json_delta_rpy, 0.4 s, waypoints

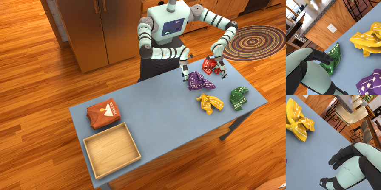R 479 -95 992, -1 0 -100, 97 -26 0, 30, tips 13 18 105, 17 61 105, 4 61 105. L 555 163 1001, 0 0 -100, -98 -21 0, 81, tips 13 11 103, 18 -89 104, 4 -90 105. Base. Camera 1168 -800 2098, -50 26 -82, 43 90 3

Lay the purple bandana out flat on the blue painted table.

{"right": {"position": {"x": 0.0, "y": -0.4, "z": 0.0}, "rotation": {"roll": 0.1, "pitch": 0.0, "yaw": 0.0}, "grip": 0.37, "thumb": {"thumb_x": 0.2, "thumb_y": 0.2, "thumb_z": 0.0}, "index": {"index_x": 0.0, "index_y": -0.1, "index_z": 0.0}, "middle": {"middle_x": 0.0, "middle_y": -0.1, "middle_z": 0.0}}, "left": {"position": {"x": 0.0, "y": -0.4, "z": 0.0}, "rotation": {"roll": 0.1, "pitch": 0.0, "yaw": 0.0}, "thumb": {"thumb_x": 0.1, "thumb_y": 0.5, "thumb_z": -0.3}, "index": {"index_x": 0.2, "index_y": 0.0, "index_z": -0.5}, "middle": {"middle_x": -0.1, "middle_y": 0.2, "middle_z": 0.0}}, "base": {"forward": 0.0, "left": 43.8, "turn_left": 0.0}}
